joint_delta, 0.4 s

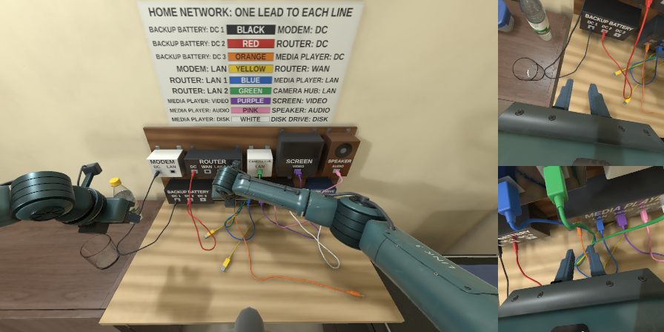R joints 68 0 -80 70 37 -79 70, 578 59 125, 52 0 -86, 0 -100 0, 25. L joints 110 82 -115 133 64 -67 57, 416 318 218, 49 0 -87, 1 -100 0, 30. Torso joints 494. Base. Head 0 34. Camera 118 0 591, 83 0 -56, 0 -100 0

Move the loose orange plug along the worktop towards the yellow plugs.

R487583507726516332663499 L500499500500500499501500 B500500500
